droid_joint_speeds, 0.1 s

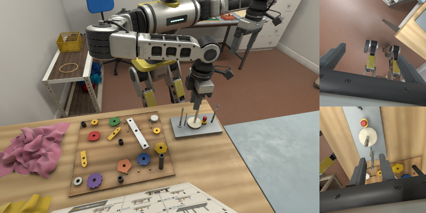R joints 102 39 -99 100 -81 87 -7, 452 -155 157, 1 0 -100, 92 -40 1, 28. L joints 111 49 -87 116 111 -100 69, 362 178 255, 0 0 -100, 0 -100 0, 110. Torso joints 355. Base. Camera 741 -510 571, -59 40 -71, 54 84 2

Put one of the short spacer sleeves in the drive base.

[0.04, 0.94, -0.13, 0.45, -0.14, 0.01, -0.48, 0.75, 0.00, 0.00, 0.00, 0.01, 0.00, 0.00, 0.01, 0.00, 0.001, 0.000, 0.000, 0.00]
